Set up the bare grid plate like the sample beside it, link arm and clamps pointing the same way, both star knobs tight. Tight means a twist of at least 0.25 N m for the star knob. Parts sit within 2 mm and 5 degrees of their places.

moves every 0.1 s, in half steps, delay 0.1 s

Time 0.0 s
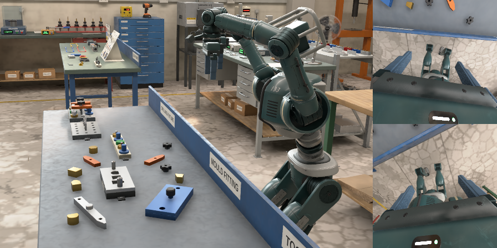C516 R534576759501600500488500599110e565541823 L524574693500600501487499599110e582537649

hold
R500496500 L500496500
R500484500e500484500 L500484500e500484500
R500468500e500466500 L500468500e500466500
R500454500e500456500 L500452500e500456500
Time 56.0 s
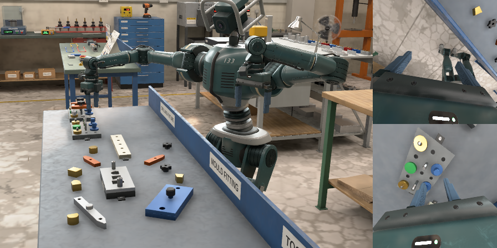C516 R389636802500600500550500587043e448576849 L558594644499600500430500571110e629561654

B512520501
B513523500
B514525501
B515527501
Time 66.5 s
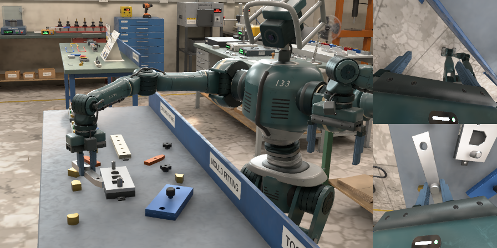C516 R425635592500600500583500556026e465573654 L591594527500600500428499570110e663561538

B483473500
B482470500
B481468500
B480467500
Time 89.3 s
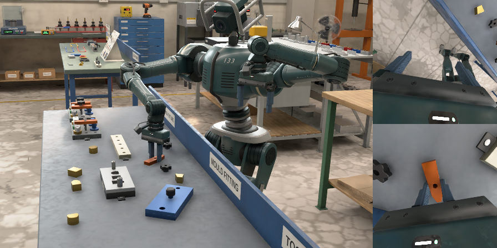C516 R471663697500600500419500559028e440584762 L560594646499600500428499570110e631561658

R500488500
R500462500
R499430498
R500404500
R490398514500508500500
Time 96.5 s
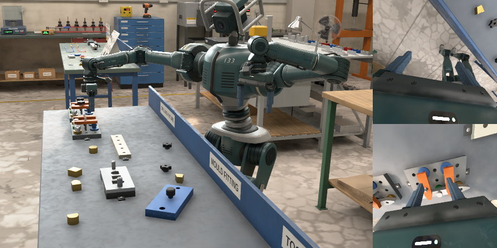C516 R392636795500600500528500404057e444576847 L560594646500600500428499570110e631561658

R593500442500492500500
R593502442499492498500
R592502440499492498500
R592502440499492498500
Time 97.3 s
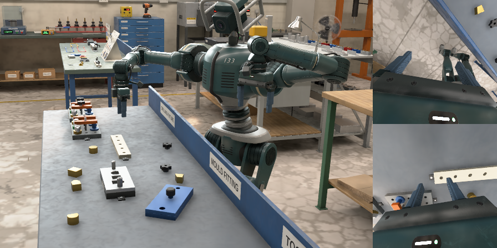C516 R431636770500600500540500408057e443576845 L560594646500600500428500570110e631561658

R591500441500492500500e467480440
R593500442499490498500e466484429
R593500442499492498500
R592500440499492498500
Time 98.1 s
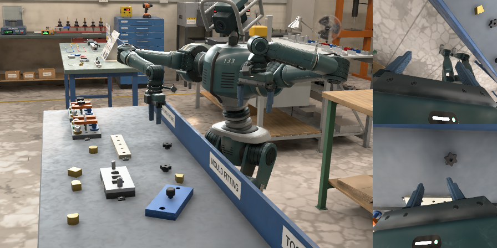C516 R470636745499600500550501414057e430570811 L560594646500600500428500570110e631561658

R569544456499496498500e503510397
R543554474
R517550489
R502530499
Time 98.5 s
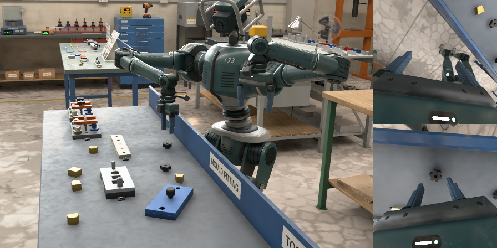C516 R482645738500600500552500415057e430572789 L560594646499600500428499570110e631560658

hold
hold
R500500500
hold
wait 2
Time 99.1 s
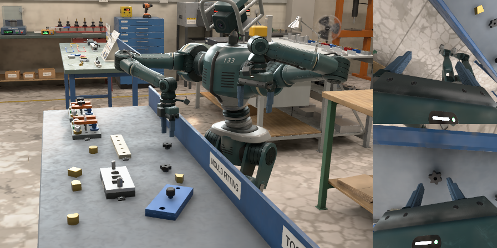C516 R482648738500600500552500415057e430575789 L560594646499600500428499570110e631560658

R499516498
R498532497500502500500
R495546496
R496550498
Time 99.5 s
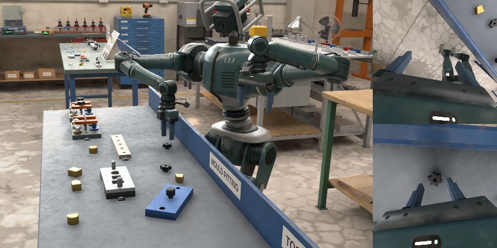C516 R482652737500600500552500414057e430577788 L560594646499600500428499570110e631560658

R499544498
R499532498
R500516500
R500506500
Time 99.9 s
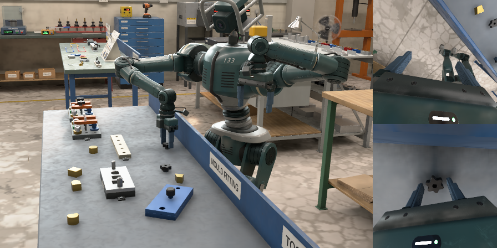C516 R481660737500600500552500414057e430582787 L560594646499600500428499570110e631560658

hold
R500500500
R500498500500500500471
hold
hold
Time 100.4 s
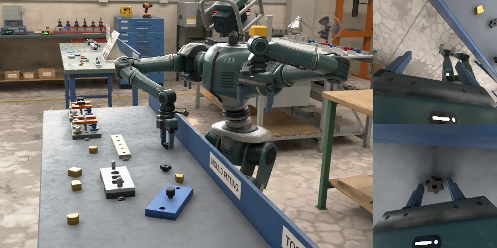C516 R481661737500600500552500414056e430582787 L560594646499600500428499570110e631560658

hold
hold
hold
R500496500
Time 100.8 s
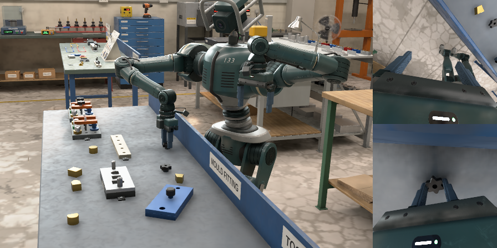C516 R481661737500600500552500414038e430582787 L560594646499600500428499570110e631560658

R500478500
R500454500e496466505
R500428500
R497410502500498500500
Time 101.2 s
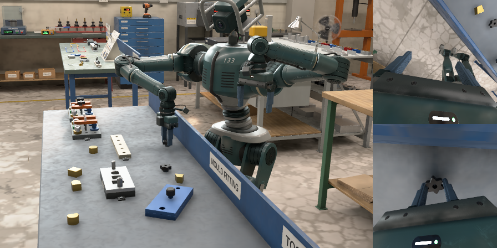C516 R481656737500600500552500414038e430579788 L560594646500600500428499570110e631561658

R482406510500488500500
R463416520500476500500
R438442533501458502500
R416468540501440502500
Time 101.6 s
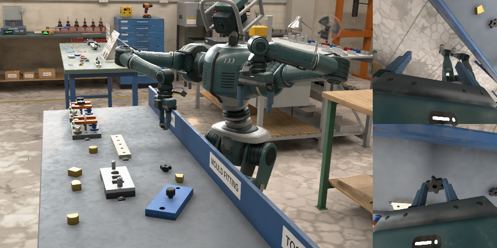C516 R477637739500600499559499419038e429569796 L560594646499600500428499570110e631561658

R405488545501426502500
R403498546500420500500
R403502546501414502500e520508593
R403500546501410502500
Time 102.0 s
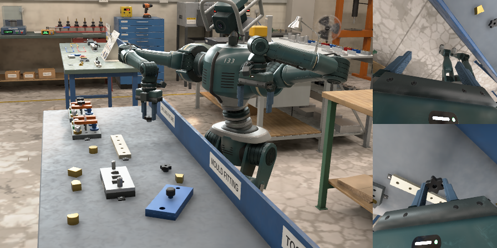C516 R459633748500600500590499457038e431570818 L560594646499600500428499570110e631561658

R407500544501408502500
R409500544501406502500
R409500544499406503500
R410498542499406503500
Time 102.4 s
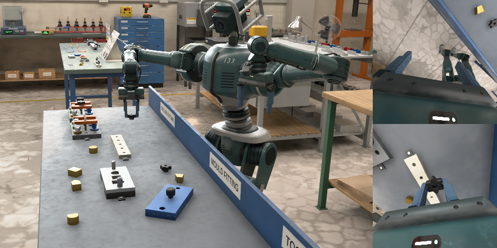C516 R439633758501600500598499521038e436573832 L560594646499600500428499570110e631561658

R408500543501406502500
R408500543501406502500
R407500544499408503500
R405498545499410503500
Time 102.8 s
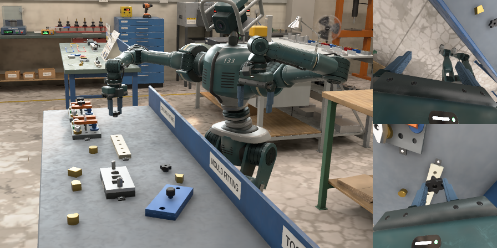C516 R419633767501600500563500577038e439575839 L560594646499600500428499570110e631561658

R403500546501416502500e504494502
R403500546501420502500
R407504544501428502500
R414510541501440502500
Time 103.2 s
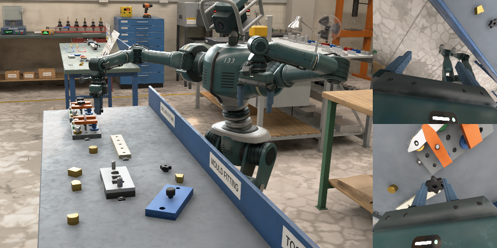C516 R399633777501600500507500600038e439574840 L560594646499600500428499570110e631561658

R434518530499460503500
R457522519499480503500
R480516509501492502500
hold
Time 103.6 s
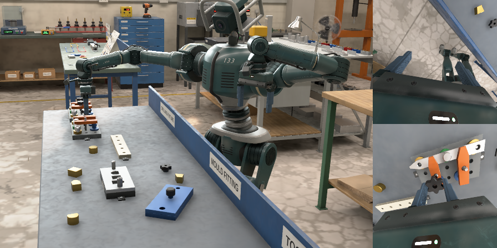C516 R385637784500600500477500597038e438575837 L560594646499600500428499570110e631561658

R499500498
hold
hold
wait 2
R502504499
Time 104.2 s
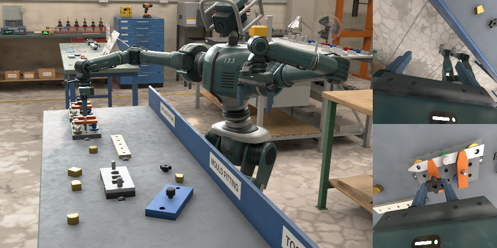C516 R384637784500600500476500597038e437575836 L560594646499600500428499570110e631561658

R503508501
R503512501
R500514500
R500512500
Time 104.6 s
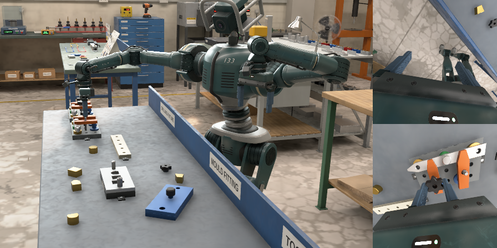C516 R384639784500600500476500597038e437575836 L560594646499600500428499570110e631561658

R500510500
R502510499
R500510500
hold
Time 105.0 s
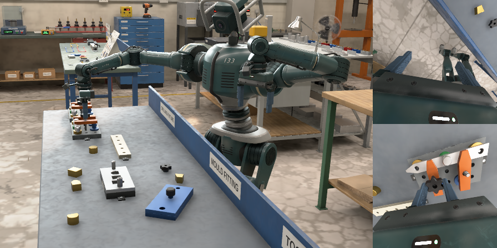C516 R384642784500600501476499597038e437576836 L560594646500600500428500570110e631561658

R502504499
hold
hold
R502504499497544499500
R502504499497590499500
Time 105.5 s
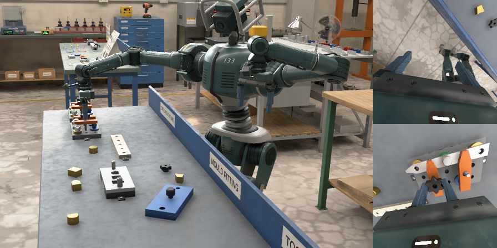C516 R384642784500600501476499597038e437576836 L560594646499600500428499570110e631561658

R502504499497610499500e502496499
R502504499497610499500
R500504500497612499500
R500504500497612499500
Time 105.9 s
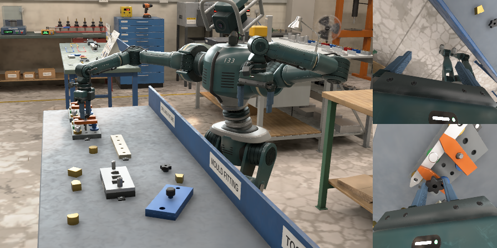C516 R384642784500600501545499590038e437575835 L560594646499600500428499570110e631560658

R500502500497612499500
R502502499497612499500
R502502499497612499500
R503502501497612499500e502496503
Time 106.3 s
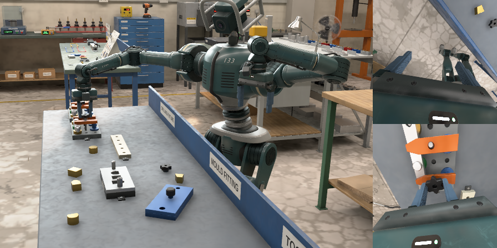C516 R384642784500600501595500530038e437576835 L560594646500600500428499570110e631561658

R503502501496612501500
R503502501496612501500
R503502501497612499500
R503502501497612499500
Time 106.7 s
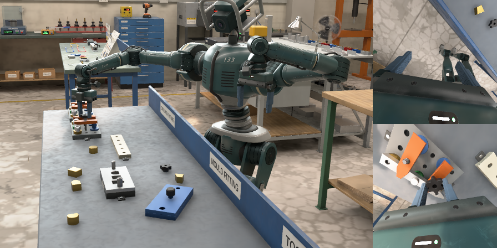C516 R384642784500600501588501452038e437575835 L560594646500600500428499570110e631560658

R503502501497612499500
R503502501497612499500e503494505 Le498500501
R504502499496612501500
R504502499496612501500
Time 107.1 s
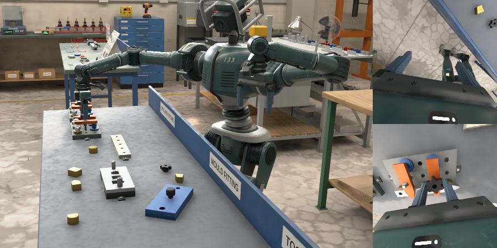C516 R384642784500600501526501403038e437575835 L560594646500600500428499570110e631560658

R504502499497612499500
R504502499497612499500
R503502498496612501500
R503502498496612501500
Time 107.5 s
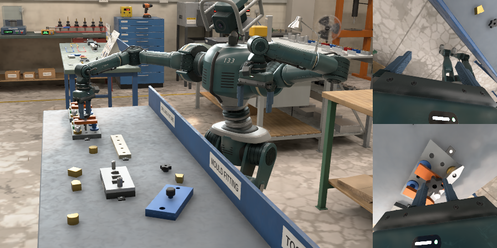C516 R384642784500600501448501414038e437575835 L560594646500600500428500570110e631560658

R503502498496612501500e502496503
R503502498496612501500
R503502498496612501500
R503502498496604501500
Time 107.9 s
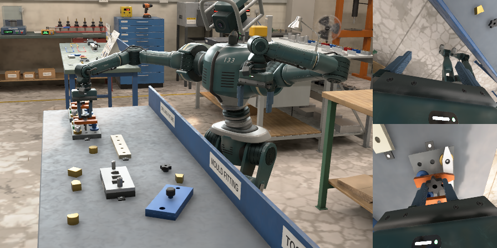C516 R384642784500600501402501478038e437575835 L560594646499600500428499570110e631560658

R503500498496566501500
hold
hold
hold
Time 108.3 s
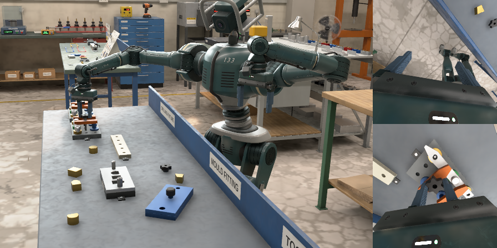C516 R384642784500600501404500527038e437575835 L560594646500600500428499570110e631560658

R501500497498500501513
hold
hold
R500500500
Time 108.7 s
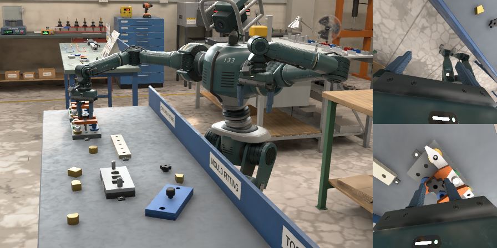C516 R384642784500600501404500527051e437575835 L560594646499600500428499570110e631560658

R500500500497476499500
R500500500498434501500
R500500500501402502500
R500500500501392502500
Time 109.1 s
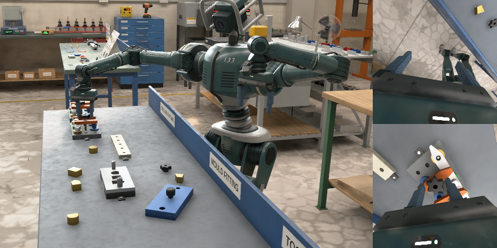C516 R384642784500600500400500506051e437575836 L560594646499600500428499570110e631560658

R500500500500390500500e499494498 Le501500502
R500500500501390502500
R500500500501388502500
R501502502501390502500
